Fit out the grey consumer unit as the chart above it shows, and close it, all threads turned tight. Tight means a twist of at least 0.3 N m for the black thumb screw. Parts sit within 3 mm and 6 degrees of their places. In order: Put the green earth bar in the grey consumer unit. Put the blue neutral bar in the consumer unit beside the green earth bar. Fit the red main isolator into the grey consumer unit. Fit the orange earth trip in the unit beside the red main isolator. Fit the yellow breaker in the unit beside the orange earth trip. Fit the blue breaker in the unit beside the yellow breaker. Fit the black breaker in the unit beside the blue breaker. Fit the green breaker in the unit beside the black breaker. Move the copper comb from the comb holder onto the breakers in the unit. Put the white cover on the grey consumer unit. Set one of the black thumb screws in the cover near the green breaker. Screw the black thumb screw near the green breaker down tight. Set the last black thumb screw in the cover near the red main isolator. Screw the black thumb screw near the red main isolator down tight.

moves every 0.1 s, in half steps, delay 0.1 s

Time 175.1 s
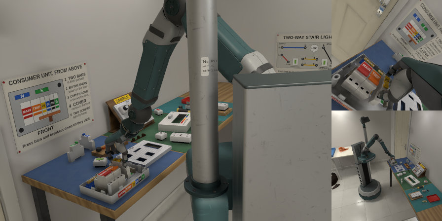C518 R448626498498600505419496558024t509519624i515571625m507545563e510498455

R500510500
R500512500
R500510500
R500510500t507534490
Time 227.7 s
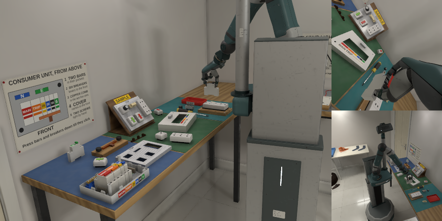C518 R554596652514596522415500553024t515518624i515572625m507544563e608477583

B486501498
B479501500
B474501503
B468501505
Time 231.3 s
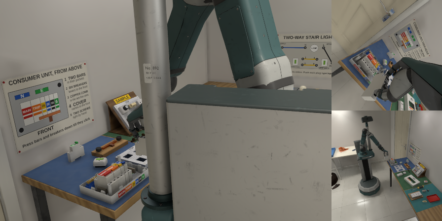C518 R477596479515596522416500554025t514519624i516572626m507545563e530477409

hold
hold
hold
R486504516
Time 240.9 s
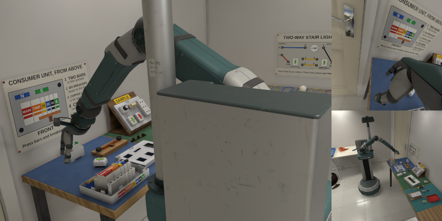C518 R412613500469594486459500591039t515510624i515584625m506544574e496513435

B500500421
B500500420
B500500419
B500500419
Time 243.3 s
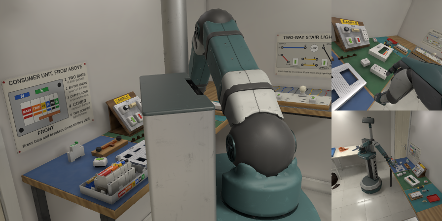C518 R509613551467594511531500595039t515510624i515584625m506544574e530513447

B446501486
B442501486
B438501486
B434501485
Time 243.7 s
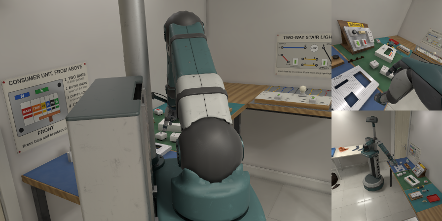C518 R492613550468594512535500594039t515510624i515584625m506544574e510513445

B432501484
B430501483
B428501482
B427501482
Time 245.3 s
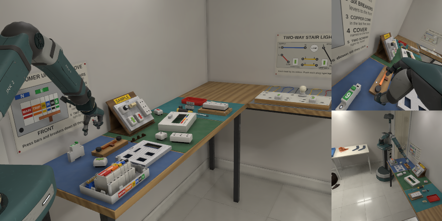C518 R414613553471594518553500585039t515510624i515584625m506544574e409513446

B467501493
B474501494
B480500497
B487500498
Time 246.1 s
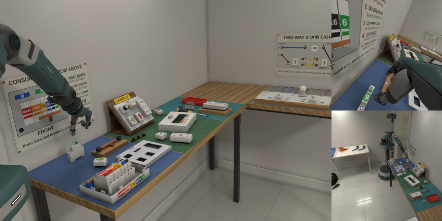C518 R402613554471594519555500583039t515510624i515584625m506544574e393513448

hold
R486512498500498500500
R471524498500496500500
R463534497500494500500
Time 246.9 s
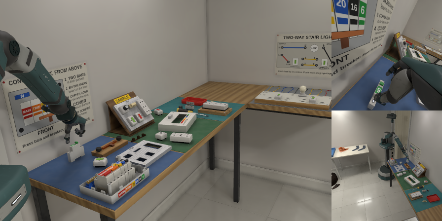C518 R394622554471594518552500586039t515510624i515584625m506544574e390517451

hold
hold
hold
R500510500500498498500
R498520500
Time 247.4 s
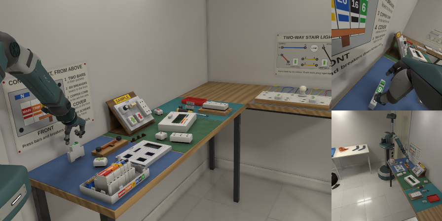C518 R394623554470594518552500586039t515510624i515584625m506544574e390517452

R498526500
R500528500
R500524500
R500518498t500505500i500495500
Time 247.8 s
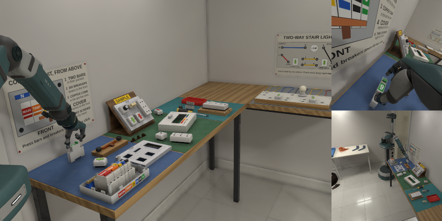C518 R394629554471594517551500586039t515510624i515584625m506544574e390522454

R500508498
Rt500505500i500495500
R500500500t500504500i500495500
Rt500503500i500495500
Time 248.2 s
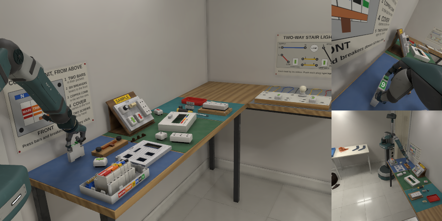C518 R394631554471594517551500586031t515515624i515578625m506544574e390522454

Rt500503500i500495500
Rt500504500i500495500
Rt501500500i500499500
Rt501510499i501490498m500500499
Rt501520496i502480495m500500497
Rt502528493i503474492
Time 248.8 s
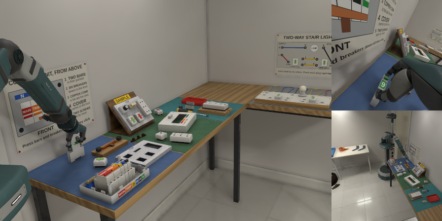C518 R394631554471594517551500586025t515518624i515573625m506544572e390522454

Rm500500497
Rt502528493i503473492m500500497
Rm500500497
Ri504473492m500500497
R500496500
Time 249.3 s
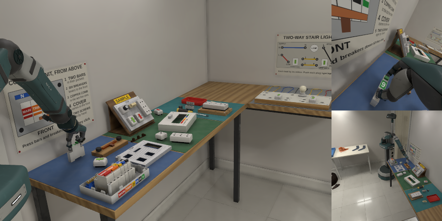C518 R394631554471594517551500586024t515519624i514572625m506544568e390522454

R500472500m500500497
R502442498
R507410495500502500500m500500497
R517394492502506502500
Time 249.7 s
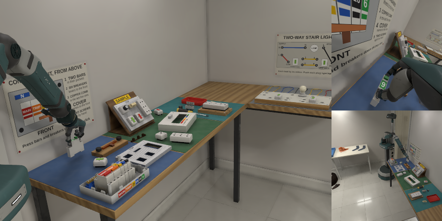C518 R395620554471594518551500586024t515519624i516572625m506544565e390515450

R540410482505512503500
R562438469507520507500m500501499
R585470458509528509500
R601492445512532510500
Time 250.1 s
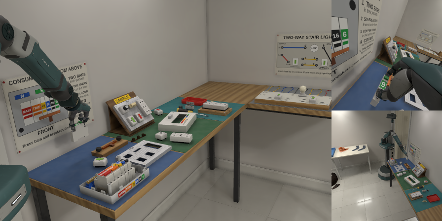C518 R407605548470591527563498578025t515519624i516572625m506545563e394504442

R610500434514536512500
R615500427516538512500
R616502419516540512500
R611504413518540512500
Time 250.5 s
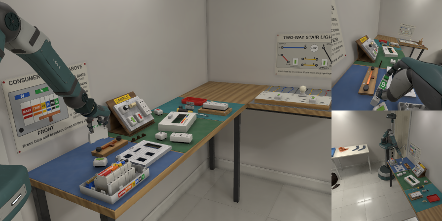C518 R431605534471584545582497557025t515519624i516572625m506545563e403499435

R603502413518538512500
R591502414516534510500
R576502424515530508500
R561502435513526506500
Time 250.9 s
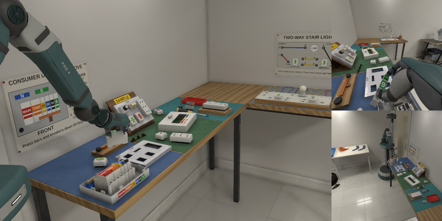C518 R451605517479575562594499534025t515519624i516572625m506545563e411496428

R544502451509518505500
R530500467507512503500
R516500484
hold
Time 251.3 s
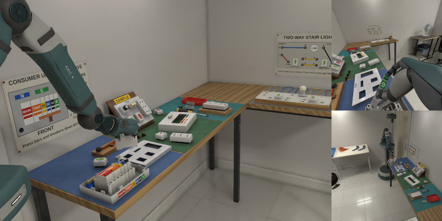C518 R458605510483571568597500524025t514519624i516572625m506545563e413496426

hold
hold
R500488500500500500500
R500474500
R498460498
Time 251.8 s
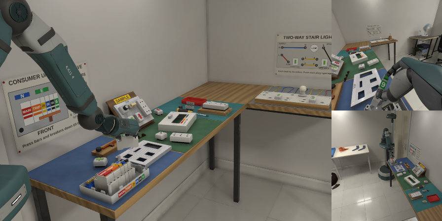C518 R458605510483571568597500524025t514519624i516572625m506545563e413495425

R496456499498498498500
R494466501491492495500
R488478502485486492500
R482490501476480489500
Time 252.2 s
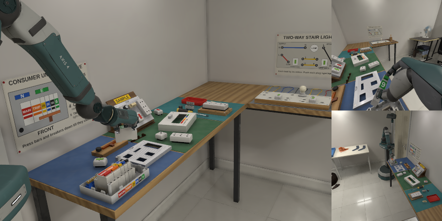C518 R457597510483575564596499528025t514519624i516572625m506545563e409490420

R476496499470472486500
R470500500463464483500
R464500503459456480500
R458502502452446479500
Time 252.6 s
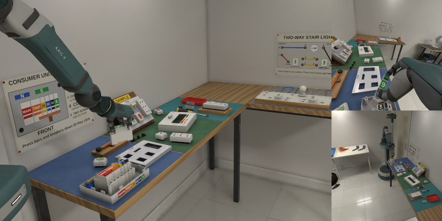C518 R451597509481590540587497549025t514519624i516572625m506545563e406488419

R456502500450438479500t504528492
R449504499449430479500
R445506498447422479500
R443508496447414481500
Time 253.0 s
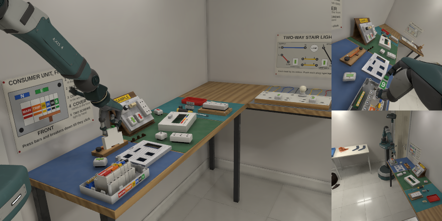C518 R442598507489599495554510584024t516519624i516573625m506545563e404489422

R440508492449408485500
R438510489450402489500
R437510487451398493500
R439512484453394499500
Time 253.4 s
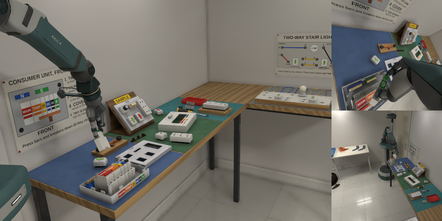C518 R432599504513592463500537593024t516519624i516573625m506545563e401492427

R441512480456394504500
R442512476459394510500
R446510473460396516500
R450508473463400522500
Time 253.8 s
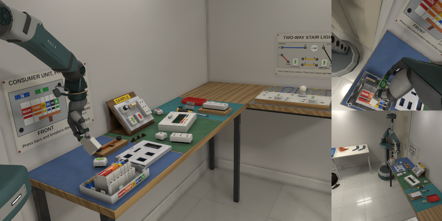C518 R419601499548578460433562541024t516519624i516573625m506545563e396499437

R456508472463404525500
R460508471466412529500
R464508473468420533500
R468506474471426535500t501527493
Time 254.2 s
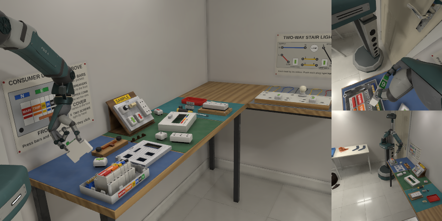C518 R410603493555580477417548471024t516519624i516573625m506545563e392504442

R473504478475434534500
R477504479477444534500
R481504482480454531500
R484502486484462527500
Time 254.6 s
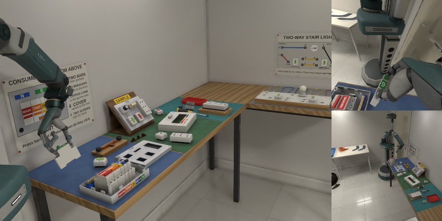C518 R404604489542589484433519428024t515519624i516573625m506545563e390507445

R486502488487470522500
R491502491490480516500
R495500495493488509500
hold
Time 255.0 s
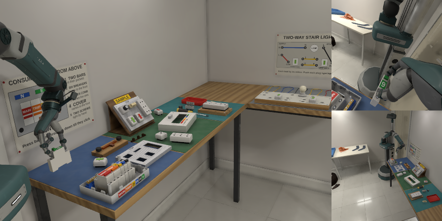C518 R401605487532593483447503415024t515519624i516573625m506545563e389509447

hold
R500500498500500500500
hold
B501500501
B508500501
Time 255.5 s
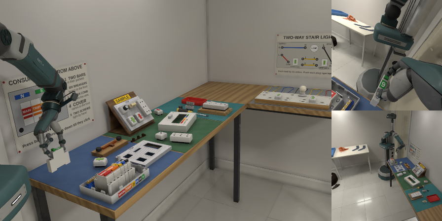C518 R400605486531594483448502415024t515519624i516573625m506545563e389509447

R502498500 B522500500
B537500500
B548500500
B555500500
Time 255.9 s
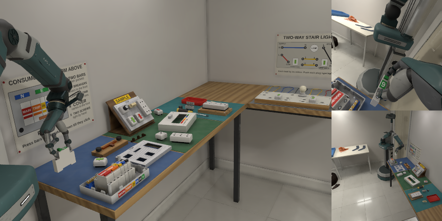C518 R411605484531593483448502415024t515519624i516573625m506545563e403509444

B557500500
B555500500
B548500500
B537500500
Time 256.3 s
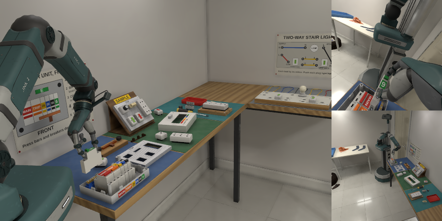C518 R433605481531594483448501415024t515519624i516573625m506545563e421509441

B523500500
B509500501
B504500505
B508500511
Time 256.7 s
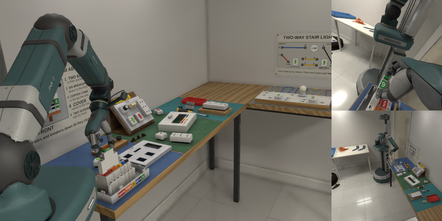C518 R444605479531594483448501414024t515519624i516573625m506545563e432509439

B516500518
B522500524
R500500500 B528501531
B534501538
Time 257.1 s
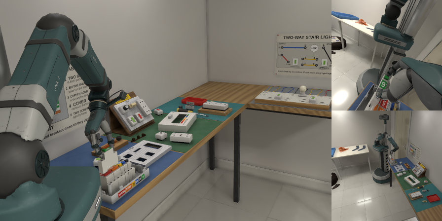C518 R445605480532594485453502412024t515519624i516573625m506545563e436509439

B539502543
B544502548
B548502552
B553503557
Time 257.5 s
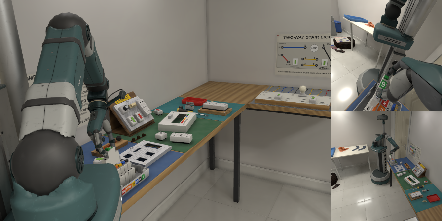C518 R447605482534593489466502406024t515519624i516573625m506545563e445509441

B557503563
B561504566
R500500500 B564504570
B567505573
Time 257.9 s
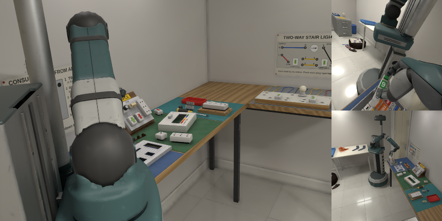C518 R450605485535593496485502401024t515519624i516573625m506545563e456509444

B569505575
B571505577
R500498500 B572506578
B573506580
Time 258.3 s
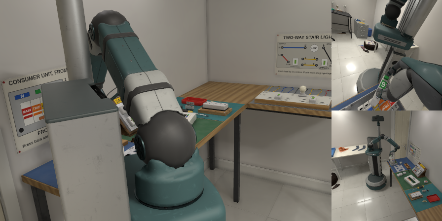C518 R453605489535593503505502400024t515519624i516573625m506545563e466509449

B573506579
B573506578
B573506578
B571506576
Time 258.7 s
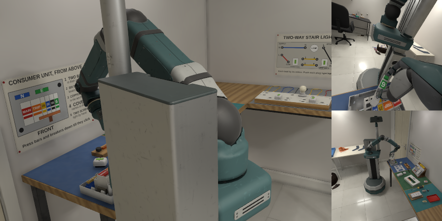C518 R456605495533593513533502405024t515519624i516573625m506545563e480509462

B569506575
B567505572
Rt503527492 B565505569
B562505566
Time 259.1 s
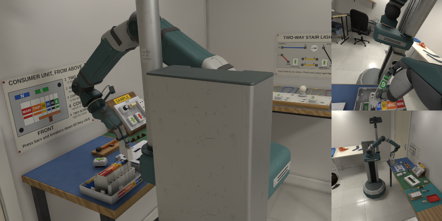C518 R456605499530593520551502414024t515519624i516573625m506545563e486509471

B558504562
B554504556
B549503552
R500500500 B545503546
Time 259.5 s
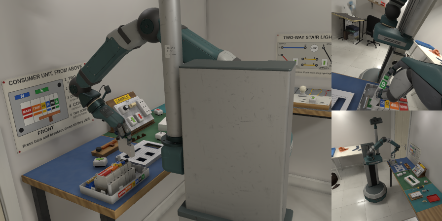C518 R456605504525593525567502426024t515519624i516573625m506545563e491509482

B540502540
B534502533
B528502527
B523501521
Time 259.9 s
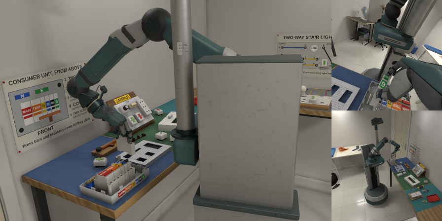C518 R455605508521594528578502437024t515519624i516573625m506545563e493509491

B518501513
R502498502 B512501508
B505501504
hold
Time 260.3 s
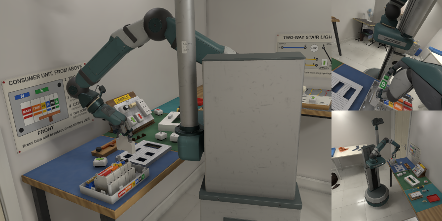C518 R455605511520594529580502440024t515519624i516573625m506545563e494509495

R500500498
hold
hold
hold
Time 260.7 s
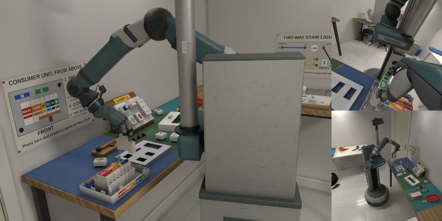C518 R455605510520594529580502440024t515519624i516573625m506545563e494509495

hold
hold
hold
R506504501498498500500 B500500500
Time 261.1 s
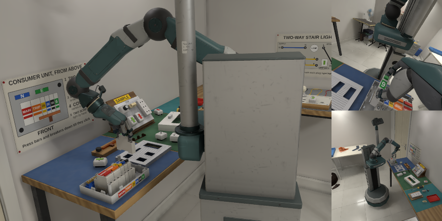C518 R455605510520594529580502441024t515519624i516573625m506545563e494509495

R511510505494496503500
R511512505494494503500
R508514503494494503500
R504518501
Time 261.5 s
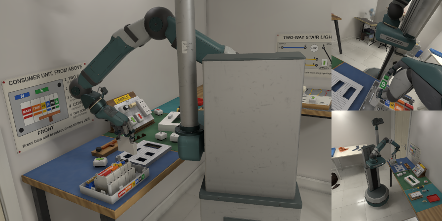C518 R457607511518595527582501443024t515519624i516573625m506545563e494509495

R502520502
R500530500
R500538498
R500540498
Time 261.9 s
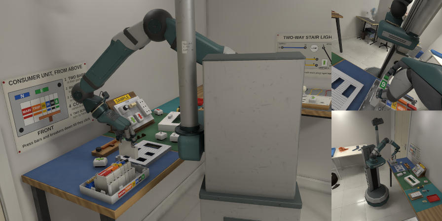C518 R457612511517595526583500444024t515519624i516573625m506545563e493511496

R497534496
R497528492
R494522489502498500500
R495520493
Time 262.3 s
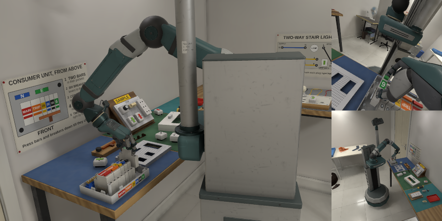C518 R457620510517595526583501444024t515519624i516573625m506545563e490515496

R498520498
R500522500500500500500
R502522500
R500516500
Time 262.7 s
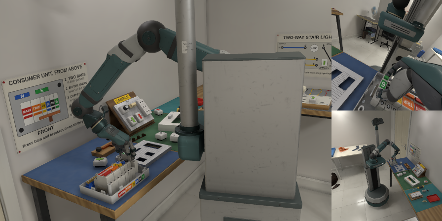C518 R456626509518595527583500445024t515519624i516573625m506545563e487519495

R500512500
R500510502
R500510500
R500512500
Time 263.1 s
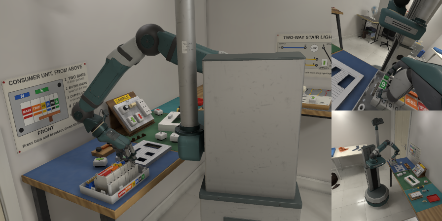C518 R456628509517595527583500445024t515519624i516573625m506545563e487521496

R500516500
R500522500
R500528500
R500534500
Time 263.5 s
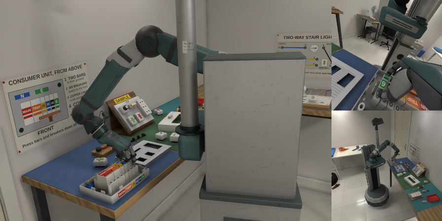C518 R456630508517595527583501445024t516519624i516573625m506545563e486522495

R502538502
R502536502
hold
R501536504
